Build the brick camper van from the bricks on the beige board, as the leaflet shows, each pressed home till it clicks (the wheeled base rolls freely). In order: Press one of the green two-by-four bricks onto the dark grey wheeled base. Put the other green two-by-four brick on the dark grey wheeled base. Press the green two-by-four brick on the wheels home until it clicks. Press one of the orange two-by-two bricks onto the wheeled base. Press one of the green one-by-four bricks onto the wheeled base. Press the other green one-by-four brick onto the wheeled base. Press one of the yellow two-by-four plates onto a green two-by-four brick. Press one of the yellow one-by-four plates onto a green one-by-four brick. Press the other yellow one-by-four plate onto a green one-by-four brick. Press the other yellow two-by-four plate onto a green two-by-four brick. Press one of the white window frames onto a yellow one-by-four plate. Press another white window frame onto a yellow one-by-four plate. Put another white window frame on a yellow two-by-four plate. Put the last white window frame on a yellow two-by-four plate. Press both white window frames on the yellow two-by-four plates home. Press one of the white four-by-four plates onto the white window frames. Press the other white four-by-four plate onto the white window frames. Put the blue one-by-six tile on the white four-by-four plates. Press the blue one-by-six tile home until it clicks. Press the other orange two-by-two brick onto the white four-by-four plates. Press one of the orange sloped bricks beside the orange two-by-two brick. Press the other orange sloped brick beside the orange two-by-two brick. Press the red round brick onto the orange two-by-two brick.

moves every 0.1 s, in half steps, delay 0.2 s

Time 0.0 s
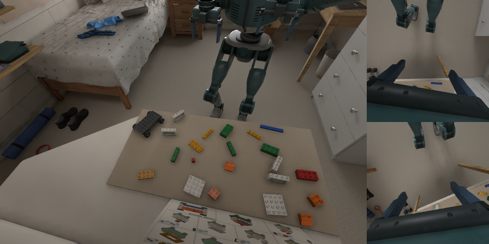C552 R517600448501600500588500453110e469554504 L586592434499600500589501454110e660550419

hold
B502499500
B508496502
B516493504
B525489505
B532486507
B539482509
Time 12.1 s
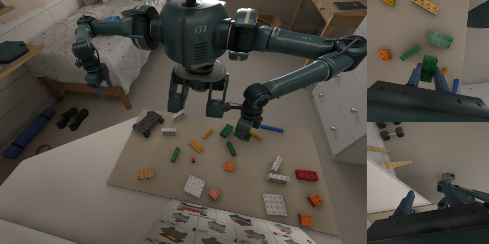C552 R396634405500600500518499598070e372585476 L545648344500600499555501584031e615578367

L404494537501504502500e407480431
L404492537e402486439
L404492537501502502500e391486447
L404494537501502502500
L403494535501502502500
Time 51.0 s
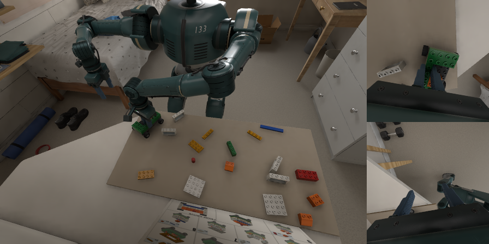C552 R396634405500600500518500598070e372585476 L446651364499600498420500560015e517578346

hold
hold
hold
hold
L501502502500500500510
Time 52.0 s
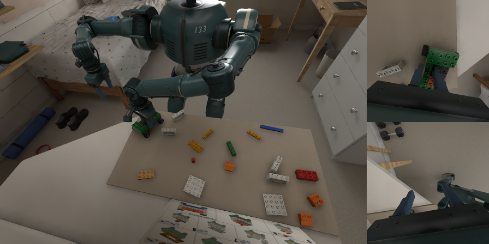C552 R396634405501600500518499598070e372585476 L446651364499600499420500560025e517578346

L501472497
L512456493500498500500
L526448490500496500515
L558466480500488500500
L586488469500482500500
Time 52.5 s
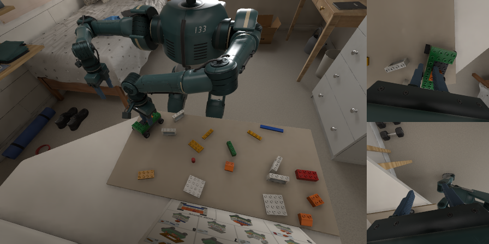C552 R396634405501600500518499598070e372585476 L448644363499600499419500559025e519575346

L599502464502478499500
L599508464502474499500e596488479
L597510465499472498500
L596510466499470498500
L596512466502468499500
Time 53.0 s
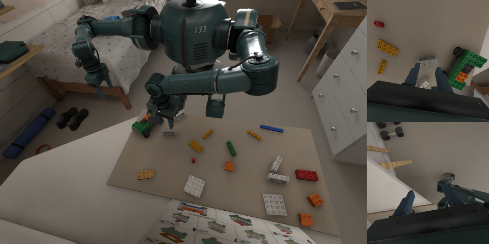C552 R396634405501600500518499598070e372585476 L469641355499600499411499545040e541570339

L596510466502468499500
L594510467499468498500
L593510465499468498500
L593510465502468499500e593502525
L596510466500470500500
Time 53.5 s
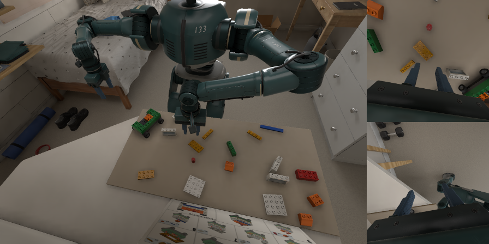C552 R396634405501600500518499598070e372585476 L498644345499600499401500513040e568570339

L596510466499472498500
L596510466501474497500
L588510468500478500500
L576512472500482500500
L559514478499488498500
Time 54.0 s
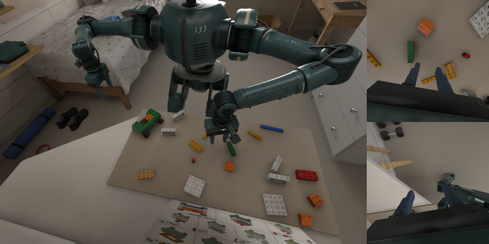C552 R396634405501600500518499598070e372585476 L525647335500600499401499486040e594572348

L541516483499492498500e525504520
L525514490e513500511
L511510496500498500500
hold
L502502499
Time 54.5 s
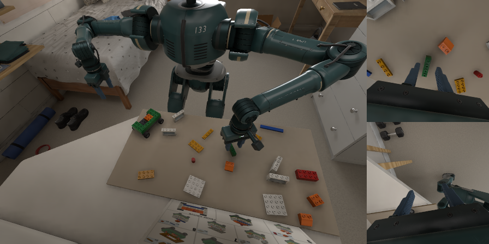C552 R396634405501600500518499598070e372585476 L537651331500600499403499477040e605575356

hold
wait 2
L498512501
L499524498
L499528498
L500526500500500500488
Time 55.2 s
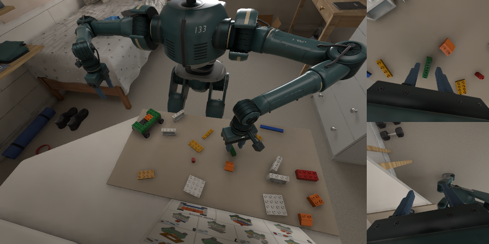C552 R396634405501600500518499598070e372585476 L537652330500600499403499477040e605575356

L500520500
L500514500
L500506500
hold
L500500500500500500472
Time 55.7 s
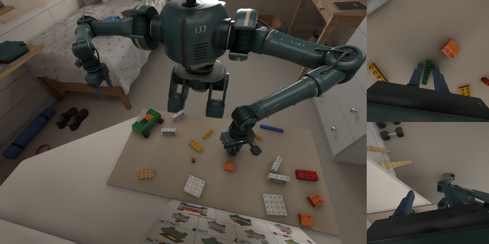C552 R396634405501600501518499598070e372585476 L537658330500600499403500477028e604578355

hold
hold
hold
hold
hold
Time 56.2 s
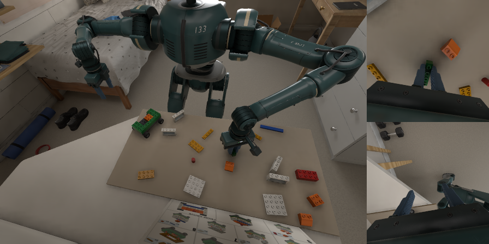C552 R396634405501600501518499598070e372585476 L537659330500600499403500477015e604578355

L497488502
L490474503500502500500
L475466510500504500500
L454464517500508500500
L433472527500512500500e451478466
L415480533500518500500
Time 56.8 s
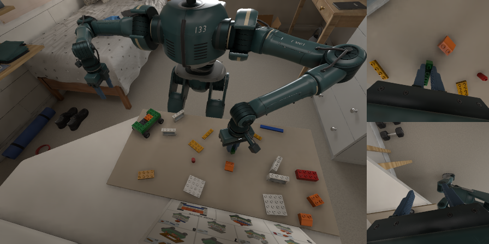C552 R396634405501600500518499598070e372585476 L535654331500600499402499478015e603576354

L408484537500522500500
L406488538500522500500
L408490537500524500500
L408490537501526502500e410490471
L411490537501526502500e409490478
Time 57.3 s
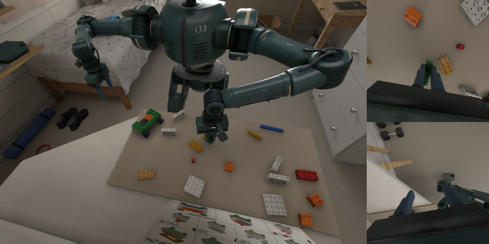C552 R396634405500600501518499598070e372585476 L515648339500600499400500493015e584572343

L410490536500528500500e409496483
L410490536500528500500e406498489
L410490536501528502500e404496498
L410490536501528502500
L409490534498528501500
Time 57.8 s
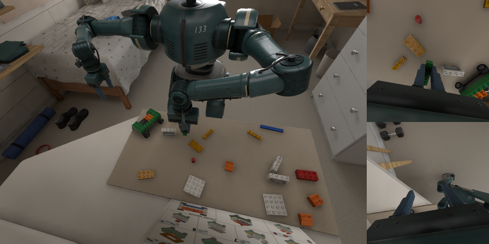C552 R396634405500600501518499598070e372585476 L487645351500600499402501521015e558570338

L410490536500526500500
L408490537501524502500
L408490537501524502500
L408490537498522501500
L415492533498518501500
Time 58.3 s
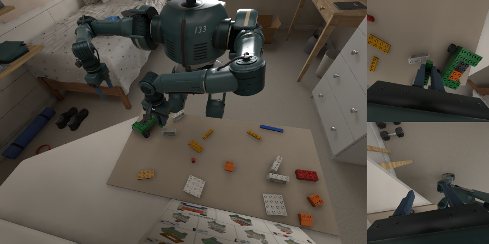C552 R396634405500600501518499598070e372585476 L461643361500600499411501545015e532571341

L425496530501514502500
L442502524501510502500
L459506517498508501500
L475508510
L489510504
